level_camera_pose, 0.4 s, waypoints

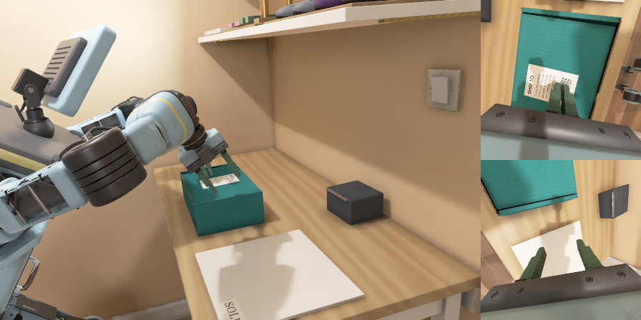R -67 322 873, 45 88 13, 85 -47 24, 60. L -131 371 1088, 29 94 -16, -94 24 -25, 4. Base. Camera 504, -3 30 95, 100 9 0
R483580468545588513585453524060 L467593522529594484406524475004 B500500500

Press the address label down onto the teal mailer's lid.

L462580535530594485407525475060
